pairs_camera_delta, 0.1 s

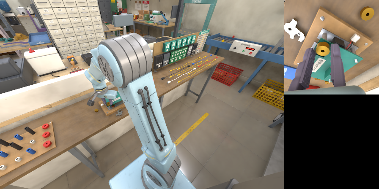R -220 47 639, 0 74 68, -99 -10 11, 28. Base. Camera 541, 0 -74 -67

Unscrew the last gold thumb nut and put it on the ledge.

position x=+1 y=+4 z=+4 rotation rx=+0.1 ry=-0.2 rz=-0.2 | base forward=+0 left=+0 turn_left=+0.0
